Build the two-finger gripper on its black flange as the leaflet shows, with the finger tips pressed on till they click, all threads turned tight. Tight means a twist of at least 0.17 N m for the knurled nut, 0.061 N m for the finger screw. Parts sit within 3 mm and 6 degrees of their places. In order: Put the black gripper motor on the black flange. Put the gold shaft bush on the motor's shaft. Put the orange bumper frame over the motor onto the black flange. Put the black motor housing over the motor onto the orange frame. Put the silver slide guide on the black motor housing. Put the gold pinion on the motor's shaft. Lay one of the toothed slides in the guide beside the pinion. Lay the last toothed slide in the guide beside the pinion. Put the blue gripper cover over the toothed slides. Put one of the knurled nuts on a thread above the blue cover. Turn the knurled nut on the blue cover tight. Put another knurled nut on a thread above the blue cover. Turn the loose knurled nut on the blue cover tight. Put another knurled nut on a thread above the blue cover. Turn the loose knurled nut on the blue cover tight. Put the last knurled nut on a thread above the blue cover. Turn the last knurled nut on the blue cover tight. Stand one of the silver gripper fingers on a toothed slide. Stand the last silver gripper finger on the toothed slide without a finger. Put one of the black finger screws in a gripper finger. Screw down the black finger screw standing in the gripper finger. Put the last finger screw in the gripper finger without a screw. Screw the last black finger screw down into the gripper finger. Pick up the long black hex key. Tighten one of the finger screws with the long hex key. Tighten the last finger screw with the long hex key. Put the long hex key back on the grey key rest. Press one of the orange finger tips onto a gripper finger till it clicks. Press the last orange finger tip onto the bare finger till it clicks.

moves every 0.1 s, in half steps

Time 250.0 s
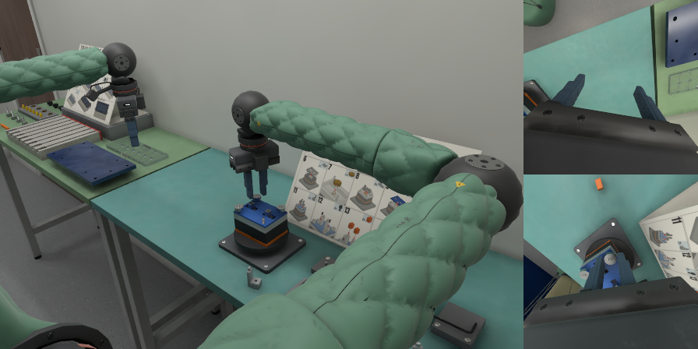C527 R490632473500600500592500540024e570580374 L406611522500600500473500596088e297561456

R499498497502390501500
R499496497502390501500
R500496496500388500500
R502498496500390500500
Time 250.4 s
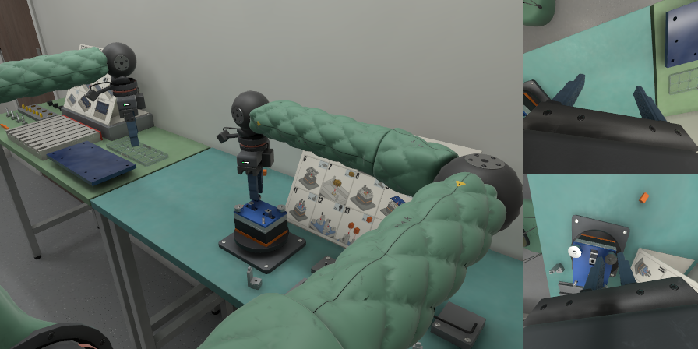C527 R490632472500600500522500597024e570580374 L406611522500600500473500596088e297561456

R501498498500390500500
R501498498500390500500
R499496497500392500500
R500496496500388500500
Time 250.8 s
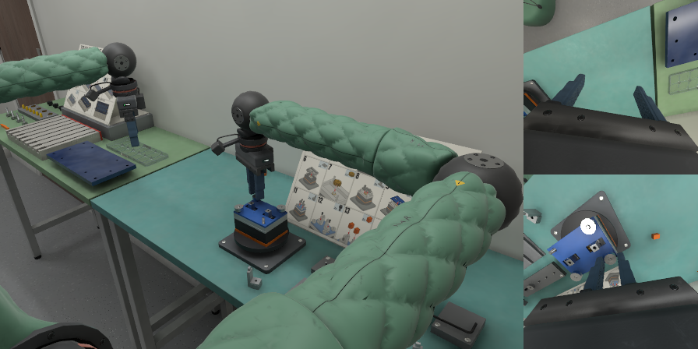C527 R490633473500600500453500588024e570580374 L406611522500600500473500596088e297561456

R500500496500386500500
R502504496500390500500
R501506498500392500500
R501506498500394500500
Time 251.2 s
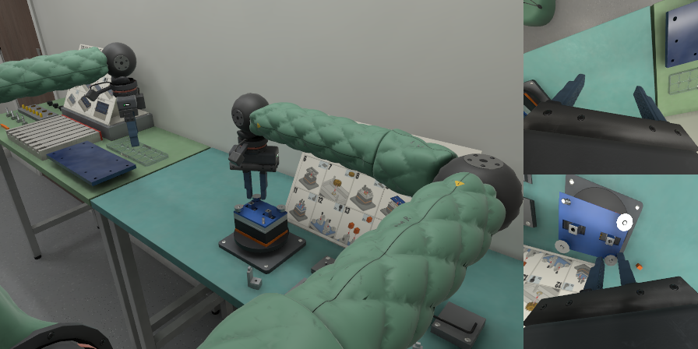C527 R490634473500600500401500513024e570580374 L406611522500600500473500596088e297561456

R499502497500416500500
R500498496500442500476
R500498496500468500500
R502498496
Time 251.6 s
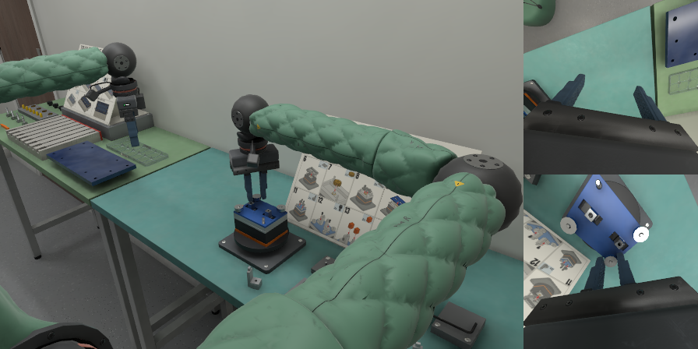C527 R490635472500600500403500476020e570580374 L406611522500600500473500596088e297561456

hold
hold
hold
R501496498500538500500
R501496498500576500500e490506510
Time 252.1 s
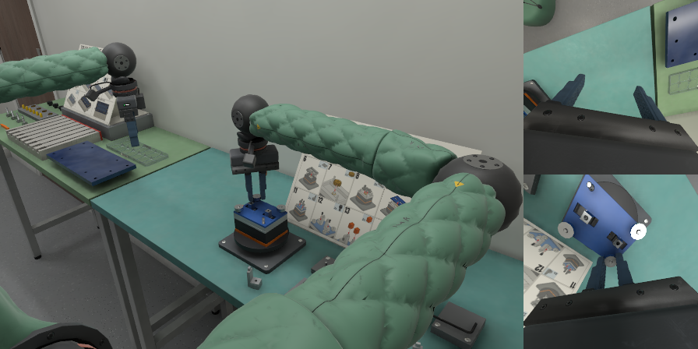C527 R490635472500600500400500495019e570580374 L406611522500600500473500596088e297561456

R501496498500598500500
R501496498500606500500
R501496498500606500500
R501496498500608500500
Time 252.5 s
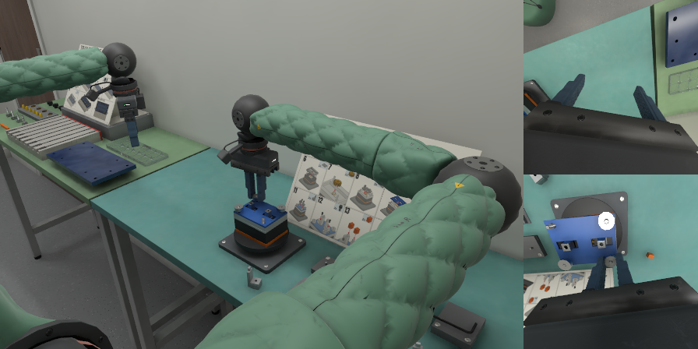C527 R490635472500600499425500566019e570581374 L406611522500600500473500596088e297561456

R501496498500608500500e494502506
R501496498500610500500
R501496498501608498500
R501496498501608498500
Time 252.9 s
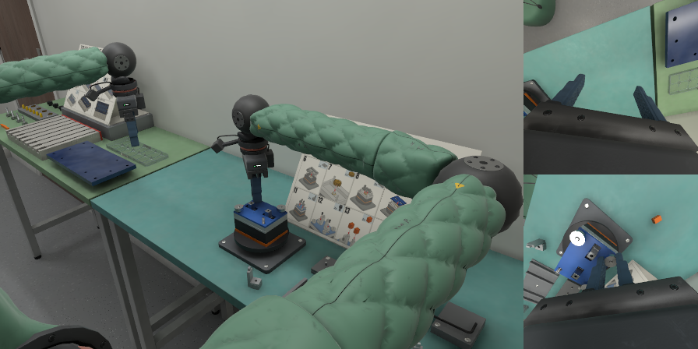C527 R490635472500600500498500600019e570581374 L406611522500600500473500596088e297562456

R501496498500608500500
R501496498500608500500
R501496498500608500500
R501496498500606500500
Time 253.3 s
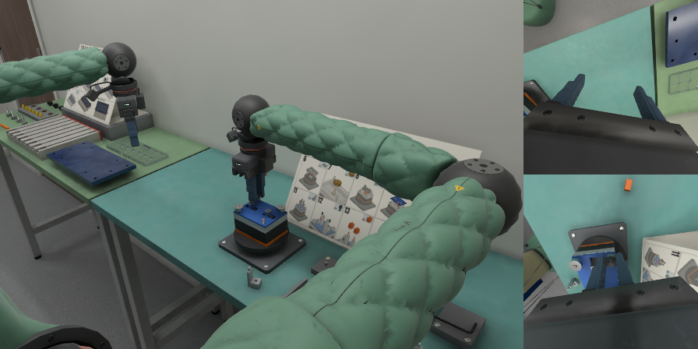C527 R490635472500600500570500571019e570582374 L406611522500600500473500596088e297562456

R501496498500608500500
R501496498500608500500
R501496498500610500500
R501496498500608500500
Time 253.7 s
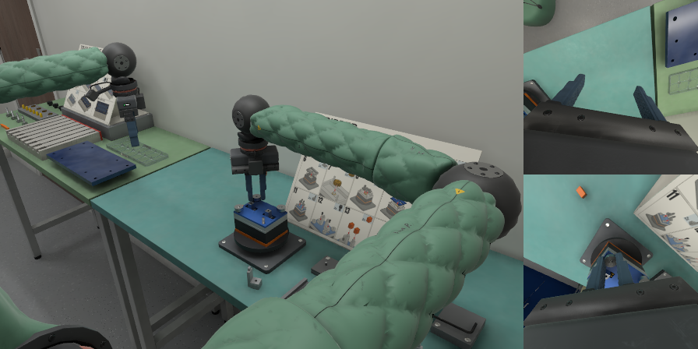C527 R490635472500600500600500497019e570583374 L406611522500600500473500596088e297562456

R501496498500608500500
R501496498500606500500
R501496498500606500500
R501496498500608500500
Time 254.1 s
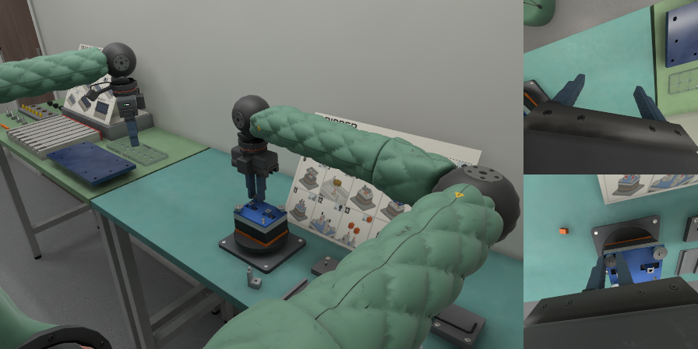C527 R490635472500600500575500433019e570585374 L406611522500600500473500596088e297562456

R501496498500608500500
R501496498500608500500
R501496498500606500500
R501496498500586500500
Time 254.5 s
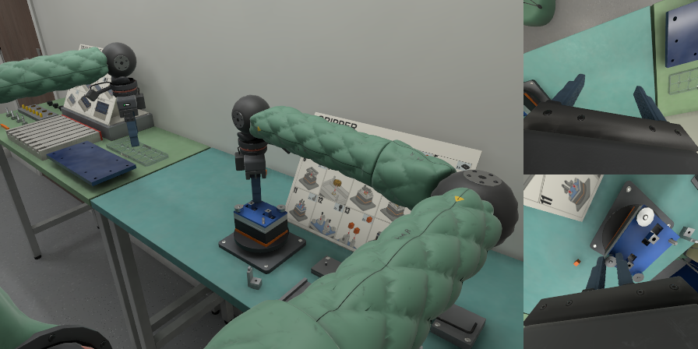C527 R490635472500600500496500400020e569586374 L406611522500600500473500596088e297562456

R501496498500564500500
R501496498500536500500
hold
R501496498500506500500
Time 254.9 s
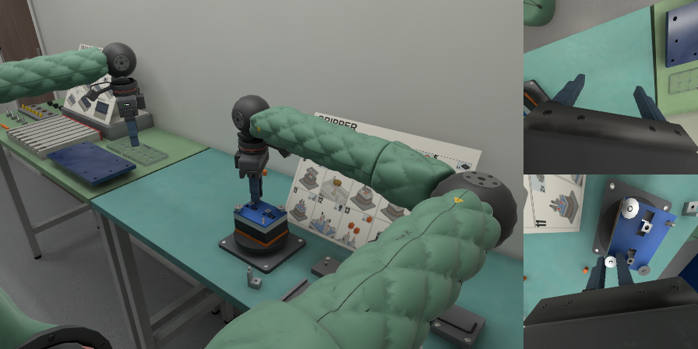C527 R490635472500600500476500403020e569587374 L406611522500600500473500596088e297562456

hold
hold
R501496498502502501510
R501496498502502501505
hold
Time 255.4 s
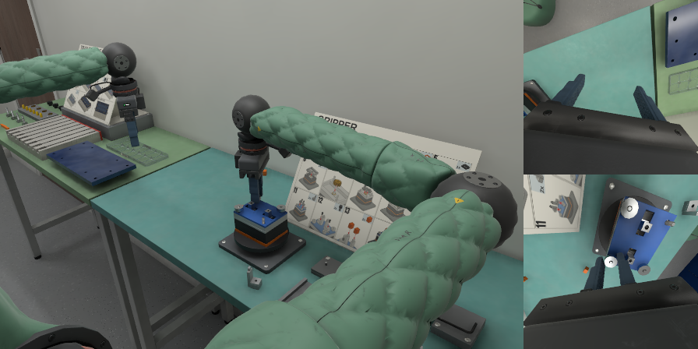C527 R490635472500600500475500403026e569587374 L406611522500600500473500596088e297562456

R499498497
R499498497500496500500
R499494497500470500500
R500488496500440500500
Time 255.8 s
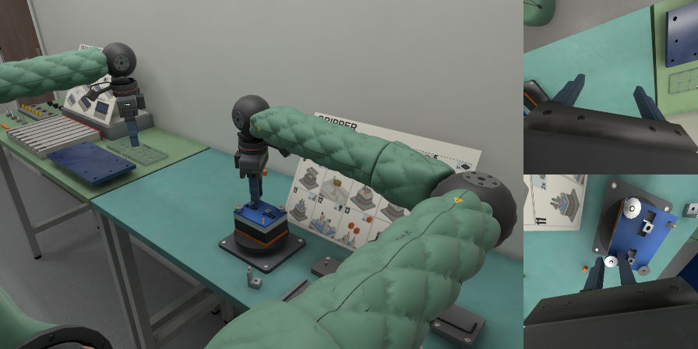C527 R490635473500600500483500401025e569587374 L406611522500600500473500596088e297562456

R500486496500418500500e494490506
R502488496500406500500e494490506
R501494498500404500500e490496510
R499504497500400500500
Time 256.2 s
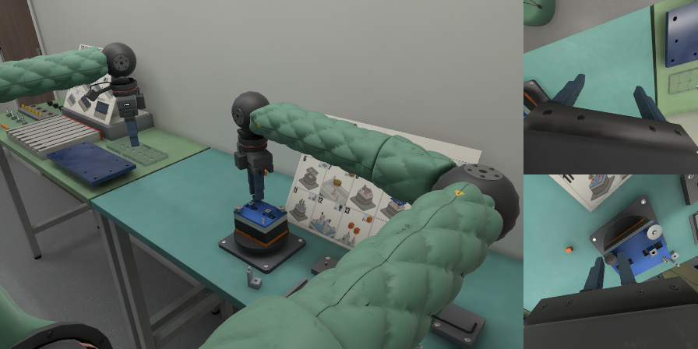C527 R490633472500600500548500412025e569584374 L406611522500600500473500596088e297561456

R499506497502402501500
R502508496502406501500
R502502496500422500500
R499498497500446500475
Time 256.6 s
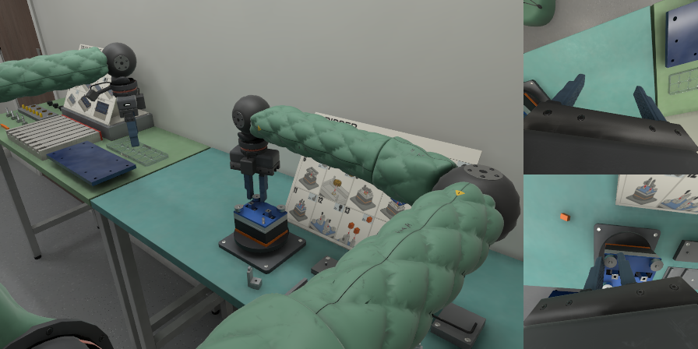C527 R490635472500600500593500462025e569584374 L406611522500600500473500596088e297561456

R499496497500472500500
R502496496500490500500
hold
hold
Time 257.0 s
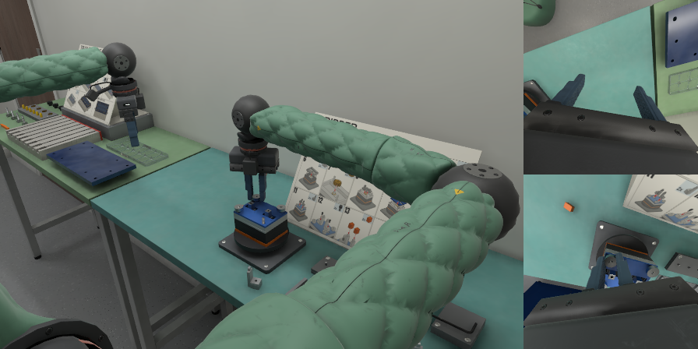C527 R490635472500600500597500475020e569584374 L406611522500600500473500596088e297561456

hold
R501496498502524501500
R501496498502546501500
R502496496500554500500
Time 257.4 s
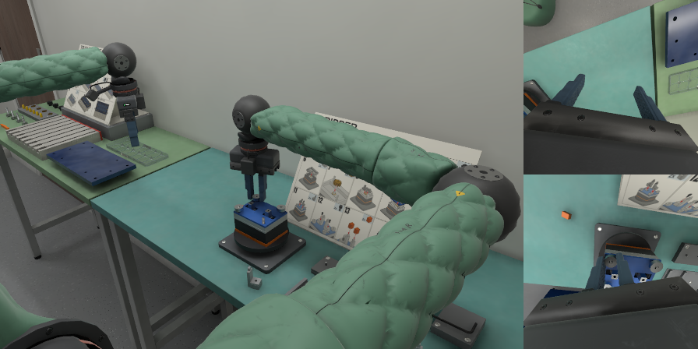C527 R490635473499600500590501456021e570584373 L406611522500600500473500596088e297561456

R500496496500550500500
R501496498501534498500
hold
hold
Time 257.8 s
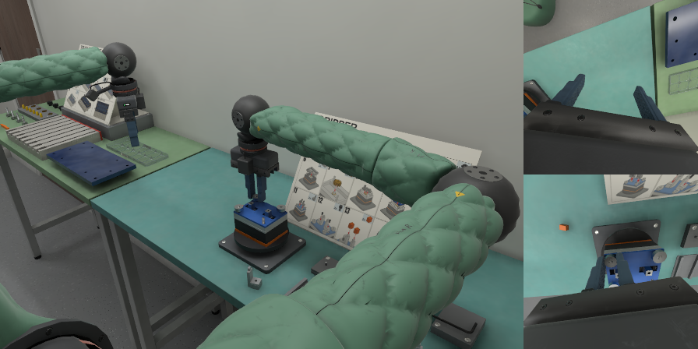C527 R490635472500600500580500439021e569585373 L406611522500600500473500596088e297561456

R501496498500500500510
R502496496500500500503
hold
R501488498
R499480497
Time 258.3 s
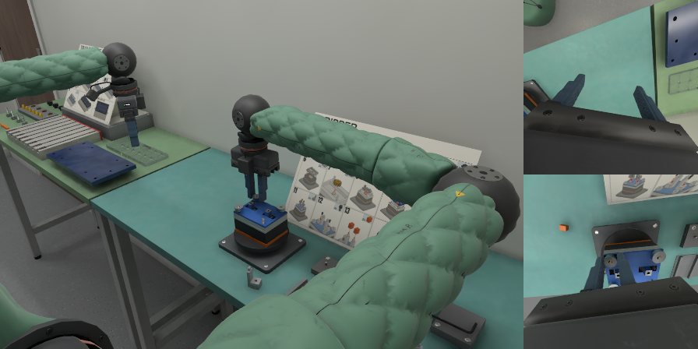C527 R490634473500600500580500439024e569584374 L406611522500600500473500596088e297561456

R499470497
R501464494
R510462485500490500500
R523466474500478500510
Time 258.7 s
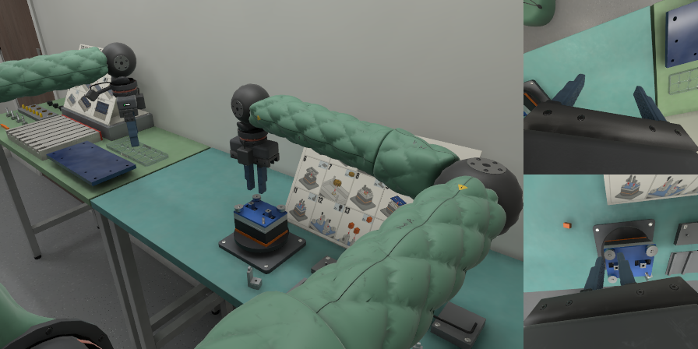C527 R491627472500600500581500442024e570581373 L406611522500600500473500596088e297561456

R538478459500466500500
R553490445500454500500
R567506428500440500500
R578518417500428500500
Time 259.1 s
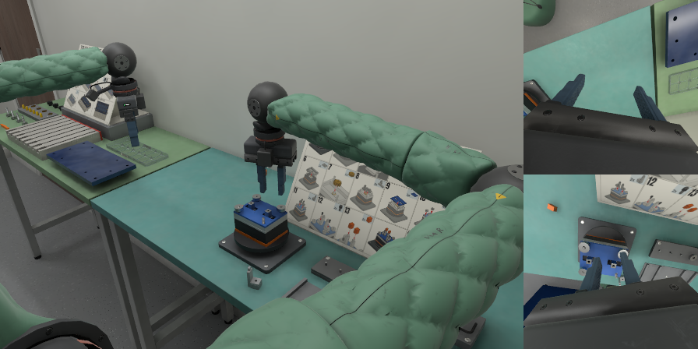C527 R499625463500600501594500466034e580580361 L406611522500600500473500596088e297561456

R586526410499422502500
R587526409499420502500
R584526409500420500500e551510403
R586526410498420499500 Le516506509
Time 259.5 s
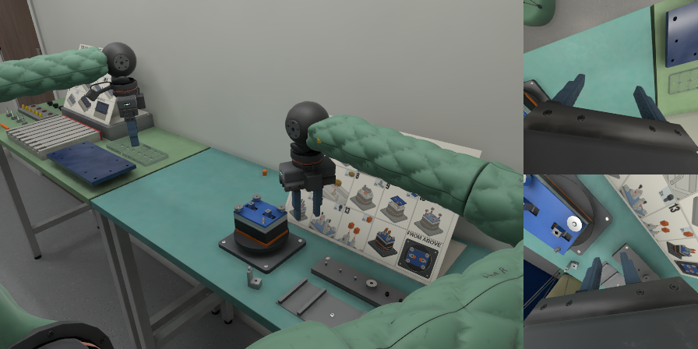C527 R520632442500600501595500530034e594583339 L406611522500600500473500596088e297562456

R587526409498420499500
R586522410500420500500
R579530415500428500500
R566528429500438500500
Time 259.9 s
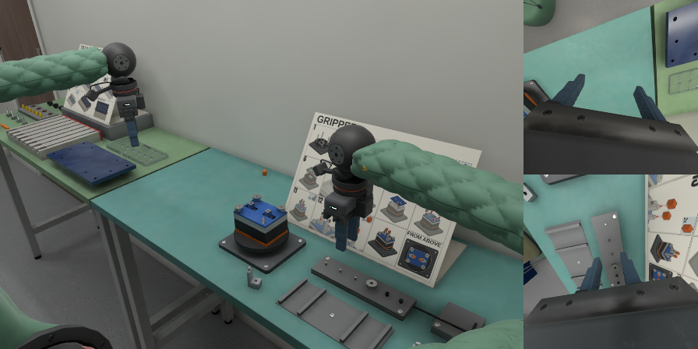C527 R538638424500600501563500577034e602584314 L406611522500600500473500596088e297561456

R553532445498450499500
R539534458498462499500
R525530475500476500500
R512526486500488500500
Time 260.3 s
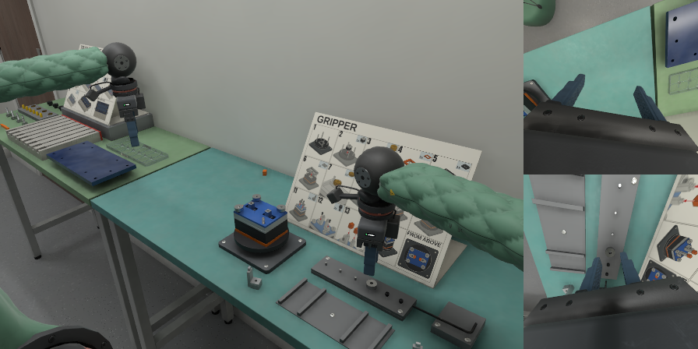C527 R547645415500600500538500592034e605586302 L406611522500600500473500596088e297561456

R504520493
R500514496
hold
hold
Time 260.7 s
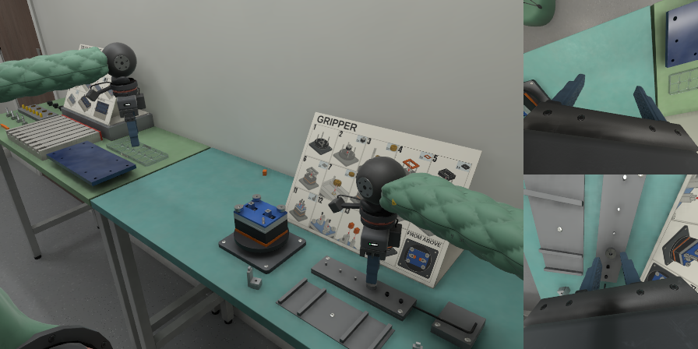C527 R548649414500600500536500593034e605588301 L406611522500600500473500596088e297561456

hold
hold
R501514498
R501530498
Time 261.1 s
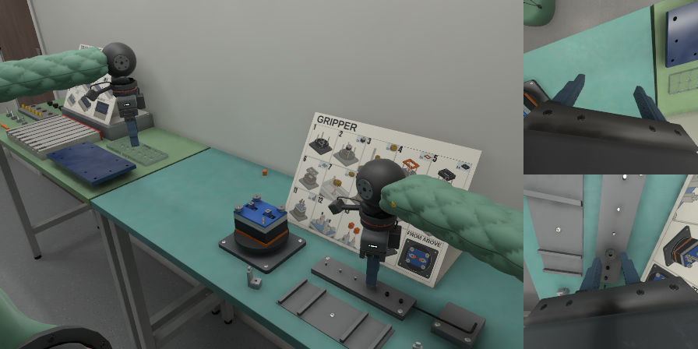C527 R548650414500600500536500593034e605588301 L406611522500600500473500596088e297561456

R499534497
R500528496
R502516496
hold
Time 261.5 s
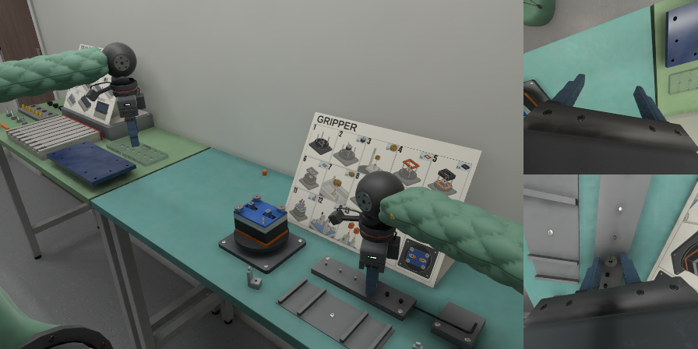C527 R548656414500600500536500593034e605591301 L406611522500600500473500596088e297561456

R499498497
R499498497500502500466
hold
hold
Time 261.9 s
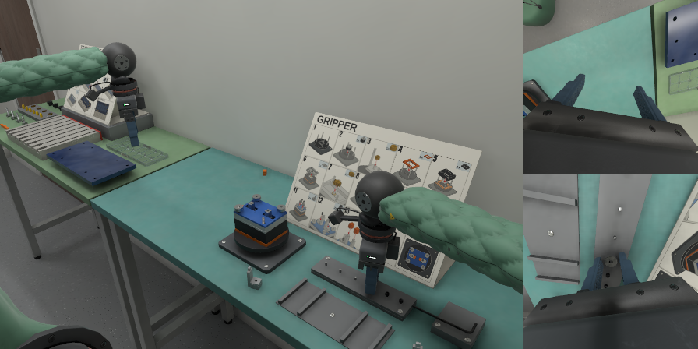C527 R548656414500600500537500593020e605591301 L406611522500600500473500596088e297561456

hold
hold
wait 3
R501490498
R499482497500498500500
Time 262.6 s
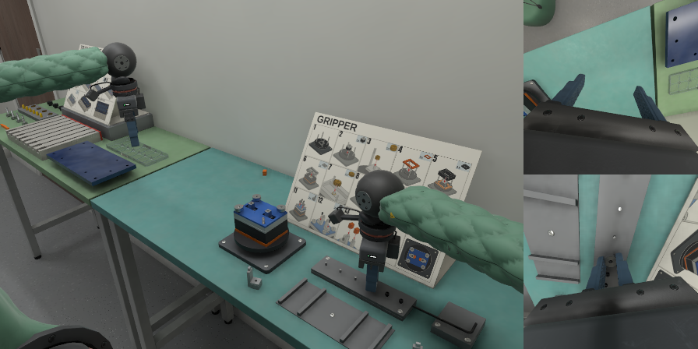C527 R548655414500600500537500593019e605591301 L406611522500600500473500596088e297561456

R495474502500494500500
R487466507500490500500e497486526
R476458514500480500500
R463456521500468500500
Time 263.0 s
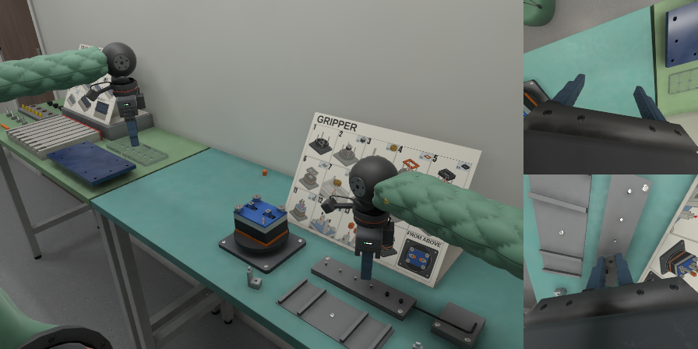C527 R544648416500600500526500597019e604588304 L406611522500600500473500596088e297561456

R446454532500456500500
R432454540499444502500
R419456547499434502500
R414458553502428501500e469486602
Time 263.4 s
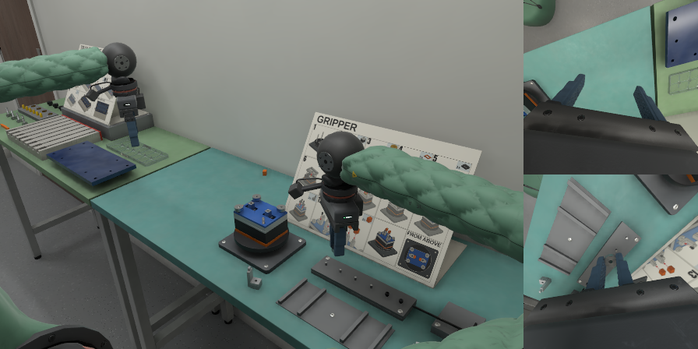C527 R529639426500600499482501598019e601585319 L406611522500600500473500596088e297561456

R411458554502426501500e463482605 Le514502508
R412456552502426501500e462482602
R410458551500426500500 Le514508508
R415456551500428500500e453484597
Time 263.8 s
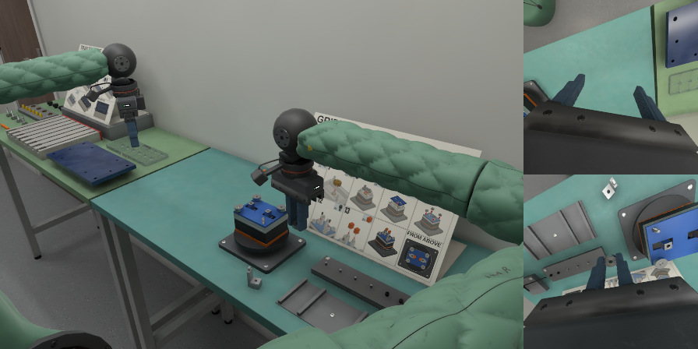C527 R512632436500600499438501579019e593580340 L406611522500600500473500596088e297562456

R422462546502434501500e452492588
R434480537502444501500 Le517508511
R449482531502456501500
R463492521500468500500
